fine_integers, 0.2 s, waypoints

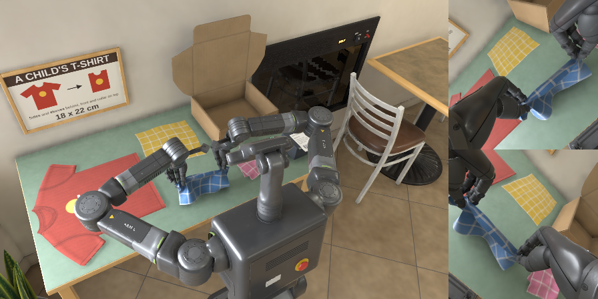R 445 -91 103, -27 0 -96, 95 19 -26, 0, tips 15 37 125, 21 49 125, 4 50 125, -13 47 122, -28 49 110. L 444 80 106, -27 0 -96, -94 21 27, 0, tips 15 -39 126, 21 -52 126, 4 -49 127, -13 -47 122, -28 -49 109. Base. Camera -365 417 1157, 60 -38 -71, -50 -87 4
44498,-9065,10333,-18604,-22518,2566,0,1548,3687,12477,2097,4939,12532,428,5013,12504,-1258,4729,12172,-2759,4904,10954,44401,8028,10606,18324,-22681,-2591,0,1480,-3948,12555,2099,-5226,12615,393,-4915,12672,-1281,-4677,12152,-2768,-4931,10870,0,0,0

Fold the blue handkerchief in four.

45996,-8995,8939,-18362,-22241,2845,0,1855,6727,11056,1915,3268,11813,478,4246,12112,-1256,4777,12167,-2750,4900,10954,45902,8085,9112,18111,-22427,-2873,0,1640,-5653,11984,2011,-4316,12278,470,-4352,12402,-1281,-4671,12152,-2764,-4936,10869,-14,-11,2
